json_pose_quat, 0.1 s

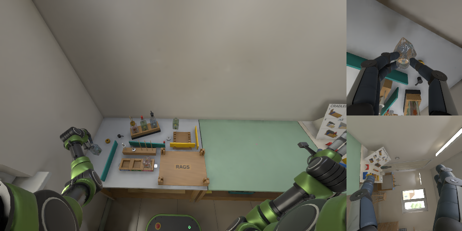R 393 -623 509, 61 -79 4, -2 3 100, 126, tips 0 -75 146, 12 74 147, -12 74 147. L 566 602 122, 0 0 -100, 94 33 0, 18, tips 0 18 145, 12 -18 146, -12 -17 147. Base. Camera 112 3 969, 66 2 -75, 3 -100 0
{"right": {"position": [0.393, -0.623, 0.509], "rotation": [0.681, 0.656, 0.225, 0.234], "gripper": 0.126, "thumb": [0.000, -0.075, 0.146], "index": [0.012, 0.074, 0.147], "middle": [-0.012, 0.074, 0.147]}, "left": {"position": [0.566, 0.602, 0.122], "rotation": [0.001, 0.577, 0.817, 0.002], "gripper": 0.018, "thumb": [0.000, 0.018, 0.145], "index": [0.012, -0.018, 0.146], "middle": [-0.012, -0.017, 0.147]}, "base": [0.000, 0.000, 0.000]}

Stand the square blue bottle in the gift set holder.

{"right": {"position": [0.392, -0.623, 0.509]}, "left": {"position": [0.559, 0.583, 0.164], "rotation": [-0.001, 0.618, 0.787, -0.001], "gripper": 0.003, "thumb": [0.000, 0.007, 0.141], "index": [0.012, -0.010, 0.144], "middle": [-0.012, -0.008, 0.144]}}
